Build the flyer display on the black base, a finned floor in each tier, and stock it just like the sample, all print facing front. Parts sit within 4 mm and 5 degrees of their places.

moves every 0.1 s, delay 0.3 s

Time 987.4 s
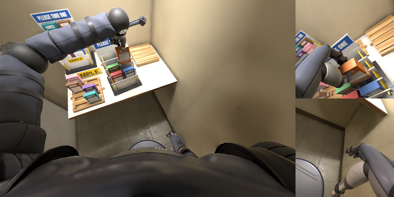C560 R534668262489599494491505599096t515488623i521606624m504606625r487607622l472604602e573593171 L462584379494599510545512411021t515472624i524437626m506436625r490458556l478458551e407546309

L500499500
hold
L500500500
L500502499500499498500
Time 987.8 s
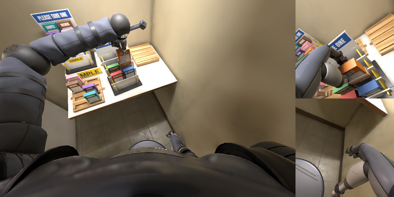C560 R534668262489599494491505599096t515488623i521606624m504606625r487607622l472604602e573593171 L462587380494599510545512412021t515472624i524437626m506436625r490458556l478458551e408548309

L500506499500497497500
L500511500e500502500
L500516501
L499517501500499500500
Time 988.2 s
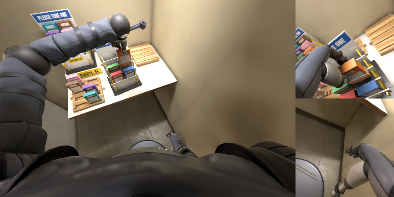C560 R534668262489599494491505599096t515488623i521606624m504606625r487607622l472604602e573593171 L463588380496599510547511412021t515472624i524437626m506436625r490458556l478458551e408549309

L499519500
L500521500
L501524500
L501522500
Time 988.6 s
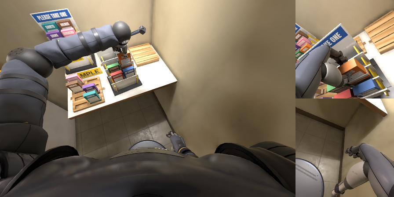C560 R534668262489599494491505599096t515488623i521606624m504606625r487607622l472604602e573593171 L462594380496599510549510414021t515472624i524437626m506436625r490458556l478458551e408551309

L500518499
L500514499
L500510499
L500504500
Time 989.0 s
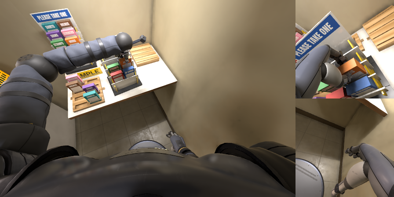C560 R534668262489599494491505599096t515488623i521606624m504606625r487607622l472604602e573593171 L463604380497599510549510414021t515472624i524437626m506436625r490458556l478458551e408556309

L500501500
hold
hold
L500501500t501492498i499505499m500503499
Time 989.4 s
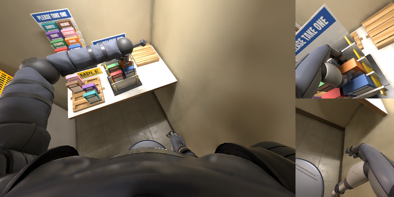C560 R534668262489599494491505599096t515488623i521606624m504606625r487607622l472604602e573593171 L462608380496599510549511414021t515472624i524437626m506436625r490458556l478458551e408558309

Lt499500500i500501500m500501500
Lt500502500i500499500m500498500
L500498500t500502500i500497500m500497500
L500489500t500503500i500496500m500496500e499490501
L499478499t500504500i500493500m500496500r500501502l500501501
L491467495501501500500t500502500i500495499r500503503l501503503
L481465489502501501500i500498499r500501506l500501504
L467476482504502502500r500500504l501501503
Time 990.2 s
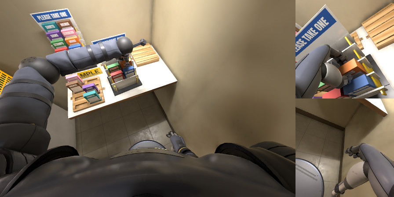C560 R534668262489599494491505599096t515488623i521606624m504606625r487607622l472604602e573593171 L463606380497599510549510414027t515475625i524434626m507433625r490458556l478458551e408557309

L457492477505502503500r500500503l500499504
L453503475505502503500r500500502l501501504e457499468
L453508475505503503500r500500502l501501504e459500464
L455515475504503503500r500500502e462505461
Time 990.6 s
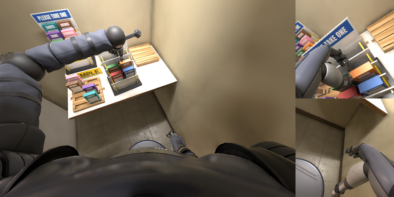C560 R534668262488599494491505599096t515488623i521606624m504606625r487607622l472604602e573593171 L454594376495599514547514413032t515477625i524429625m507430625r490460561l478460555e399552305

L457522476504502503500t500502500i500498500m500498500r500500502l500500501e466506460
L459527478505502503500r500500502
L460530478504502503500t500503500i500497500m500496500
L461531478504502502500
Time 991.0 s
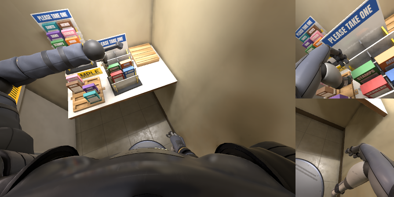C560 R534668262489599494491505599096t515488623i521606624m504606625r487607622l472604602e573593171 L434597365491597521543523413032t515477625i524430625m507430625r490460564l479461559e381553289

L462531479504502502500
L462530479504502503500
L464529480504502503500
L473529485503502502500
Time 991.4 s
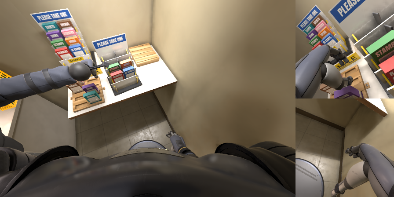C560 R534668262489599494491505599096t515488623i521606624m504606625r487607622l472604602e573593171 L417609356488595528539531413038t515480625i524426625m507426625r490460566l479461560e369555271

L484527492502501501500t500498500i500502500m500502500
L493525497t501494499r500500499
L498521500t500499500r499500500e502504506
L500512500r500500501
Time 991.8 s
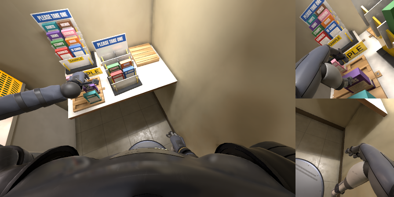C560 R534668262489599494491505599096t515488623i521606624m504606625r487607622l472604602e573593172 L402622348486593534535537414039t514480625i524426625m507426625r490460566l479461560e364556257

L501503500t500502500r500500501
hold
hold
hold
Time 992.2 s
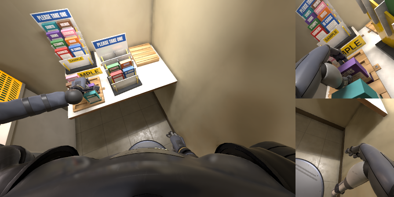C560 R534668262489599494491505599096t515488623i521606624m504606625r487607622l472604602e573593171 L400630347485593535535537414035t515477624i524428625m507427625r490460566l479461560e365558258

L500501501t500496500i500504500m500504500
Li500505500
L500500500t500496500i500505500m500505500
L500499500t500496500i500505500m500504500
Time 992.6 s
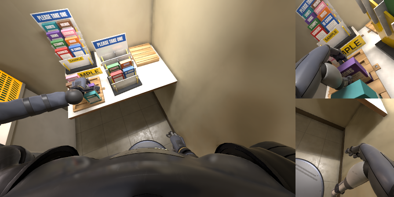C560 R534668262489599494491505599096t515488623i521606624m504606625r487607622l472604602e573593171 L400631347485593535535537414036t515478624i524428625m507427625r490460566l479461560e365558258

Lt500496500i500505500m500505500
L500499500t500501500i500501500m500505500
Lt500497499i499502499m500501499
L500498500t501490498i499504499m500502499r500500498l500500499
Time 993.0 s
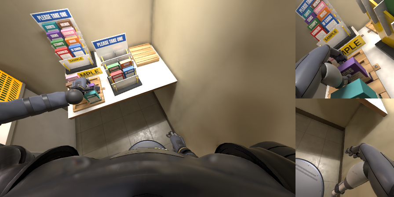C560 R534668262489599494491505599096t515488623i521606624m504606625r487607622l472604602e573593171 L400631347485593534535537414026t515474624i524434625m507433625r490460566l479461560e365558258

L500490500t501484496i499506498m499503498r500500497l501500497
L502479502t501484496i499507498m499505498r500500497
L509469506500499500500i499508498m500506498r500500497l501499497
L515462511499498499500m500506498r500500497
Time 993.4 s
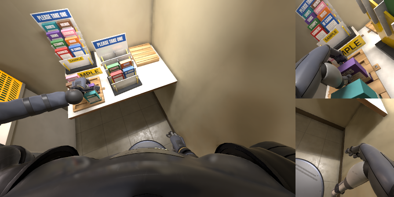C560 R534668262489599494491505599096t515488623i521606624m504606625r487607622l472604602e573593171 L400630347485593534535537414024t515474624i524435625m507435625r490460566l478461559e365558258

L519457514r500500497l500500498
L520456515498499500500r500500497l500500498
L520456515498499500500e506491520
L520455515499499499500r500499497l500499498e508489522
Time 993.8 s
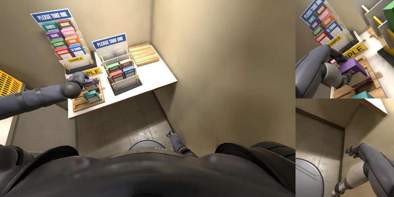C560 R534668262489599494491505599096t515488623i521606624m504606625r487607622l472604602e573593171 L403618350486593534537537415022t515472624i524436625m506435625r490460562l479460556e365555259

L520455515499499499500e509488523
L520455515e512489525
L520456516498499500500r500499499l500499499e513486527
L522459518498498499500
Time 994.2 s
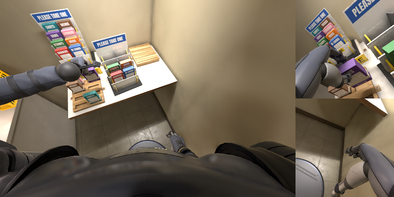C560 R534668262489599494491505599096t515488623i521606624m504606625r487607622l472604602e573593171 L412600356486594532538534414021t515472624i524436625m506435625r490460559l479460553e367552267

L528467521498498499500
L533477525498498499500r499499499l500499499
L535491527498498499500
L533502526498498499500
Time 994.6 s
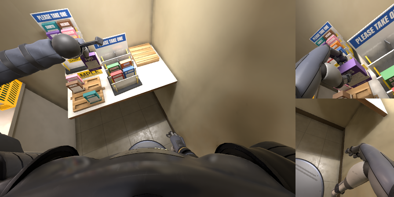C560 R534667262489599494491505599096t515488623i521606624m504606625r487607622l472604602e573593171 L421581363486595529540532414021t515472624i524436625m506435625r490459557l478459552e373546278

L526506520
L518506513500499500500
L508503506e510497508
hold
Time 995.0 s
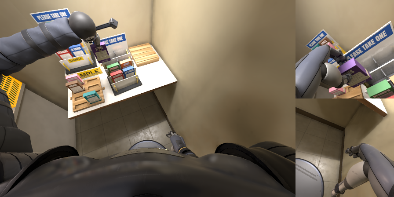C560 R534667262489599494491505599096t515488623i521606624m504606625r487607622l472604602e573593171 L433575372487596525543528414021t515472624i524436625m506435625r490458556l478458551e385544294

L500499500
hold
L500500500499500499500
L500501500498499498500
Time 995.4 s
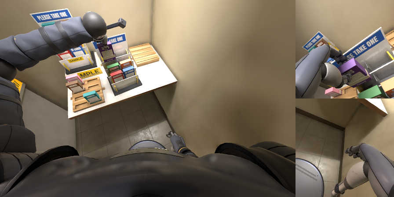C560 R534668262489599494491505599096t515488623i521606624m504606625r487607622l472604602e573593171 L440578378487596524544528415021t515472624i524436625m506435625r490458556l478458551e390544298

L500504500497498498500
L501508500498498498500
L501512500498499498500
L500516500
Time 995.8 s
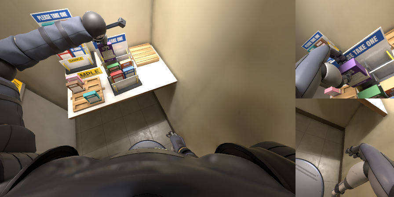C560 R534668262489599494491505599096t515488623i521606624m504606625r487607622l472604602e573593171 L440578378488597523545526415021t515472624i524436625m506435625r490458556l478458551e390544298

L500520500
L500523500
L500523500
L500523499
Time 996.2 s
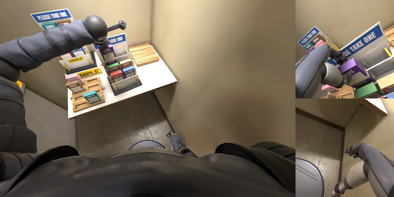C560 R534668262489599494491505599096t515488623i521606624m504606625r487607622l472604602e573593171 L440583378490598520547522415021t515472624i524436625m506435625r490458556l478458551e391547299

L500521499
L500516499e501505500
L501511499e500501500
L501505500
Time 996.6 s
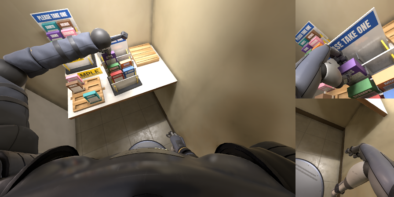C560 R534668262489599494491505599096t515488623i521606624m504606625r487607622l472604602e573593171 L440594378490598520547522415021t515472624i524436625m506435625r490458556l478458551e391552299

hold
hold
hold
L500501500t501493498i500503499m500503499
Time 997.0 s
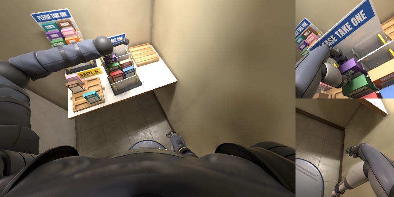C560 R534668262489599494491505599096t515488623i521606624m504606625r487607622l472604602e573593171 L440599378490597520547522415021t515472624i524436625m506436625r490458556l478458551e391553299

Lt500501500i500501500m500501500
Lt500501500i500498500m500498500
L500499500t500502500i500497500m500497500
L500491499503500502500t500503500i500496500m500496500
L500480499506500503500
L497469498507500503500i500497500r500501502l500501501
L492461498505500503500m500499500r501503503l501502505
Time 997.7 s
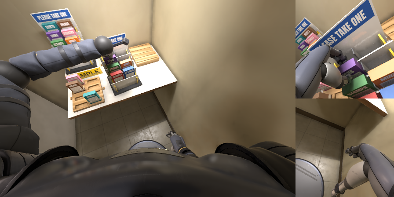C560 R534668262489599494491505599096t515488623i521606624m504606625r487607622l472604602e573593171 L440598378490597520547523415026t514475624i524434625m506433625r490458556l478458551e391553299

L486455498503501502500r500501506l500501503e489479492
L480455497t501500500m500499500r500500504l501501505
L470461496501501500500r500500503l500500503
L460472495r500500502l500500502
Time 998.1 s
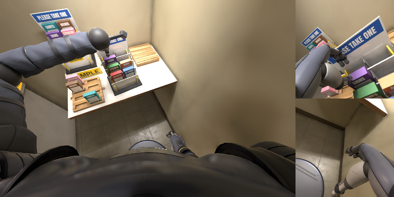C560 R534668262489599494491505599096t515488623i521606624m504606625r487607622l472604602e573593171 L439587377486595528546531417031t514477624i524430625m506431625r490459558l478459553e389549298

L456492494500502501500r500500502l500500502
L456511494501502501500r500500502e475505469
L458527495501502501500r500500502e477508468
L461534495r500500502l501501501
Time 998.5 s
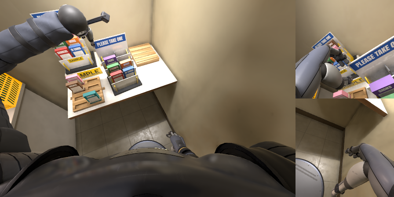C560 R534667262489599494491505599096t515488623i521606624m504606625r487607622l472604602e573593171 L424569376485594530544533417032t515477624i524430625m506430625r490460563l478460557e381543290

L463537495500502500500
L463536495501502500500
L463537495
L463537495501501501500t500502500i500498500m500498500
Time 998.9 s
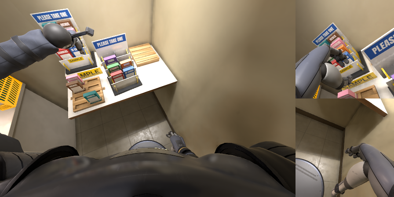C560 R534668262489599494491505599096t515488623i521606624m504606625r487607622l472604602e573593171 L406582373485594531541534416032t515477624i524430625m506430625r490460566l479460559e372546276

L463536495501502501500
L462536495t500504500i500496500m500496500
L463536495501501500500
L463536495501502501500
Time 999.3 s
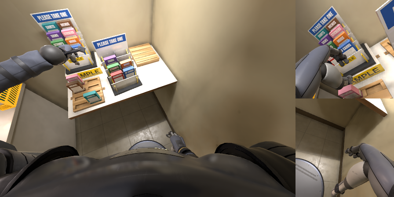C560 R534668262489599494491505599096t515488623i521606624m504606625r487607622l472604602e573593171 L390598371485593533539536415034t515477624i524429625m506429625r490460566l479461559e366551266

L464536495e498503493
L466534495501501500500
L476530497
L486528498t500498500i500502500m500502500
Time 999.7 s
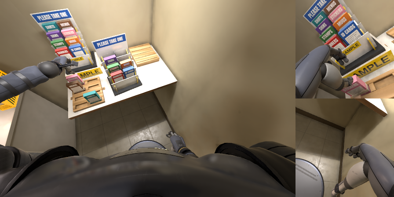C560 R534668262489599494491505599096t515488623i521606624m504606625r487607622l472604602e573593171 L373613369485593534536537414040t515481624i524426625m506425625r490460566l479461559e364554259

L495524499t500495500
L499520500t500498500i500502500m500502500
L501511500t500496500i500502500m500502500
L500504500t500501500i500501500m500501500
